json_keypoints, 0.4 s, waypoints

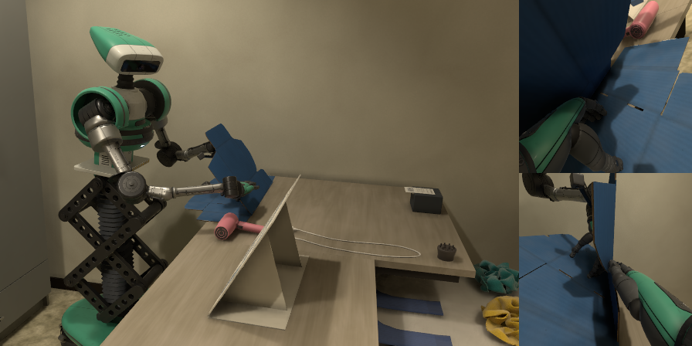R 509 -11 830, 2 46 -89, 5 89 46, 27, tips 49 107 72, 27 143 97, 5 153 102, -18 145 97, -39 121 88. L 432 121 816, 1 0 -100, -87 49 -1, 80, tips 14 1 124, 21 -93 126, 3 -93 124, -12 -95 122, -28 -96 107. Base. Camera 939 -1776 1462, -19 94 -27, 98 21 3
{"right": {"points": [507.2, -66.5, 936.6, 508.1, -31.9, 819.3, 510.2, 9.4, 840.8], "thumb": [48.7, 106.7, 72.4], "index": [26.8, 143.3, 97.2], "middle": [4.6, 153.3, 102.2], "ring": [-17.8, 144.9, 97.2], "little": [-39.5, 121.1, 87.6]}, "left": {"points": [431.0, 120.6, 936.3, 388.7, 145.0, 815.9, 475.7, 96.1, 816.7], "thumb": [14.3, 1.4, 124.3], "index": [20.7, -93.3, 125.6], "middle": [3.2, -93.4, 124.4], "ring": [-12.4, -95.3, 121.6], "little": [-28.1, -95.8, 106.6]}, "base": [0.0, 0.0, 0.000]}

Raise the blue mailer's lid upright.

{"right": {"points": [503.2, -64.8, 932.8, 503.0, -33.4, 814.1, 505.0, 13.1, 837.9], "thumb": [61.8, 101.6, 74.7], "index": [26.7, 144.4, 96.2], "middle": [4.6, 154.1, 101.3], "ring": [-17.8, 144.3, 98.0], "little": [-40.1, 123.0, 85.0]}, "left": {"points": [430.1, 121.9, 920.3, 387.2, 146.2, 800.4, 472.4, 97.9, 800.1], "thumb": [14.7, -0.8, 124.1], "index": [20.9, -93.1, 125.6], "middle": [3.7, -94.2, 125.8], "ring": [-12.4, -95.1, 121.6], "little": [-28.1, -95.6, 106.6]}, "base": [-0.1, -0.1, 0.000]}
